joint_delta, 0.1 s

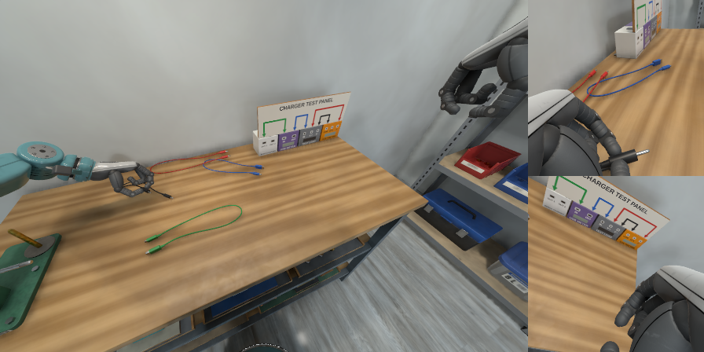R joints 133 63 -83 102 99 -105 44, 442 -322 347, -24 4 -97, 97 -4 -24, 11, tips 17 29 106, 17 66 108, 6 43 74. L joints 88 68 -91 73 138 -57 -27, 531 358 71, -24 -52 -82, -91 41 1, 0, tips 18 -35 106, 19 -56 108, 6 -44 63. Torso joints 263. Base. Head 0 43. Camera 169 0 473, 73 0 -68, 0 -100 0

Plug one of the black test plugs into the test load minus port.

R500499500500500500500501t500500500i500499499m500500500 L540524488563436549642499t500497498i501504498m500500500 B500500500
